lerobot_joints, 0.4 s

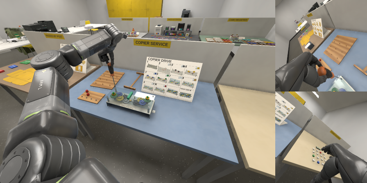R joints -31 63 46 131 58 -53 22, 405 -411 222, 42 2 -91, 91 4 42, 96, tips 15 -12 123, 21 106 124, 4 106 125, -13 107 122, -28 104 102. L joints 115 65 -102 71 59 -103 89, 480 601 293, 0 -1 -100, 1 -100 1, 12, tips 14 -25 124, 16 -60 125, 7 -45 62, -11 -43 56, -22 -42 51. Torso joints 289. Base. Head 37 38. Camera 80 52 590, 60 47 -64, 60 -80 -3
{"right_j1.pos": -30.8, "right_j2.pos": 63.2, "right_j3.pos": 45.9, "right_j4.pos": 131.3, "right_j5.pos": 57.7, "right_j6.pos": -52.8, "right_j7.pos": 22.3, "right_grip.pos": 100, "right_thumb_x.pos": 15.0, "right_thumb_y.pos": -12.1, "right_thumb_z.pos": 123.1, "right_index_x.pos": 21.1, "right_index_y.pos": 105.7, "right_index_z.pos": 124.2, "right_middle_x.pos": 4.0, "right_middle_y.pos": 106.3, "right_middle_z.pos": 125.3, "right_ring_x.pos": -12.5, "right_ring_y.pos": 106.7, "right_ring_z.pos": 121.6, "right_little_x.pos": -28.2, "right_little_y.pos": 104.4, "right_little_z.pos": 102.2, "left_j1.pos": 115.4, "left_j2.pos": 64.6, "left_j3.pos": -102.1, "left_j4.pos": 71.5, "left_j5.pos": 58.9, "left_j6.pos": -103.0, "left_j7.pos": 88.8, "left_grip.pos": 13, "left_thumb_x.pos": 14.5, "left_thumb_y.pos": -25.4, "left_thumb_z.pos": 124.1, "left_index_x.pos": 15.6, "left_index_y.pos": -60.2, "left_index_z.pos": 125.0, "left_middle_x.pos": 6.8, "left_middle_y.pos": -44.9, "left_middle_z.pos": 62.3, "left_ring_x.pos": -10.6, "left_ring_y.pos": -43.0, "left_ring_z.pos": 55.7, "left_little_x.pos": -22.4, "left_little_y.pos": -42.2, "left_little_z.pos": 50.8, "t1.pos": 289.5, "forward.pos": 0.0, "left.pos": 0.0, "turn_left.pos": 0.0, "pan.pos": 37.0, "tilt.pos": 37.9}

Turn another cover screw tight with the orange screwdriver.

{"right_j1.pos": -30.7, "right_j2.pos": 63.2, "right_j3.pos": 45.8, "right_j4.pos": 131.3, "right_j5.pos": 57.6, "right_j6.pos": -52.8, "right_j7.pos": 22.3, "right_grip.pos": 100, "right_thumb_x.pos": 14.9, "right_thumb_y.pos": -12.0, "right_thumb_z.pos": 123.1, "right_index_x.pos": 21.1, "right_index_y.pos": 105.6, "right_index_z.pos": 124.3, "right_middle_x.pos": 3.9, "right_middle_y.pos": 106.3, "right_middle_z.pos": 125.3, "right_ring_x.pos": -12.6, "right_ring_y.pos": 106.7, "right_ring_z.pos": 121.6, "right_little_x.pos": -28.2, "right_little_y.pos": 104.3, "right_little_z.pos": 102.2, "left_j1.pos": 114.1, "left_j2.pos": 66.1, "left_j3.pos": -100.1, "left_j4.pos": 73.2, "left_j5.pos": 58.0, "left_j6.pos": -101.1, "left_j7.pos": 84.7, "left_grip.pos": 0, "left_thumb_x.pos": 16.2, "left_thumb_y.pos": -35.9, "left_thumb_z.pos": 122.3, "left_index_x.pos": 16.8, "left_index_y.pos": -50.9, "left_index_z.pos": 122.1, "left_middle_x.pos": 6.8, "left_middle_y.pos": -45.0, "left_middle_z.pos": 62.3, "left_ring_x.pos": -10.8, "left_ring_y.pos": -43.1, "left_ring_z.pos": 55.4, "left_little_x.pos": -22.0, "left_little_y.pos": -42.2, "left_little_z.pos": 50.9, "t1.pos": 290.3, "forward.pos": 0.1, "left.pos": -0.1, "turn_left.pos": 0.0, "pan.pos": 36.9, "tilt.pos": 38.0}
